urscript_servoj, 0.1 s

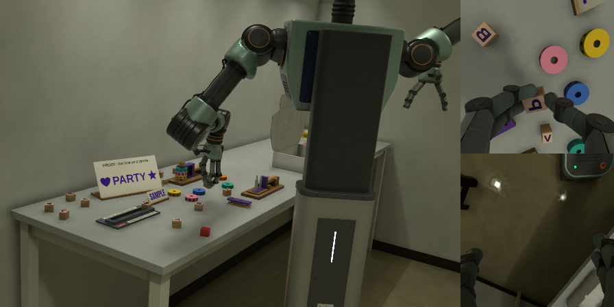R joints -16 126 103 122 -66 -78, 446 -461 1158, 0 0 -100, 0 100 0, 126, tips 0 -75 146, 12 74 147, -12 74 147. L joints -27 35 125 23 -88 -128, 309 353 844, 12 9 -99, 83 53 15, 14, tips 0 16 145, 12 -9 144, -12 -21 147. Torso joints 784. Base. Camera -1437 369 1346, 97 -5 -22, -3 -100 8
servoj([-0.2823, 2.1977, 1.8053, 2.1269, -1.1568, -1.3643]) # right
rq_move(0) # right
set_thumb([0.000, -0.075, 0.146]) # right
set_index([0.012, 0.074, 0.147]) # right
set_middle([-0.012, 0.074, 0.147]) # right
servoj([-0.4720, 0.6102, 2.1879, 0.4094, -1.5426, -2.2349]) # left
rq_move(227) # left
set_thumb([0.000, 0.016, 0.145]) # left
set_index([0.012, -0.009, 0.144]) # left
set_middle([-0.012, -0.021, 0.147]) # left
set_torso([0.784])
set_base([0.000, 0.000, 0.0000])

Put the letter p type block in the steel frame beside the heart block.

servoj([-0.2857, 2.2004, 1.8030, 2.1296, -1.1546, -1.3664]) # right
servoj([-0.5186, 0.6505, 2.1784, 0.4229, -1.4811, -2.3711]) # left
rq_move(255) # left
set_thumb([0.000, 0.009, 0.142]) # left
set_index([0.012, -0.009, 0.143]) # left
set_middle([-0.012, -0.007, 0.143]) # left
set_base([0.000, 0.000, -0.0001])
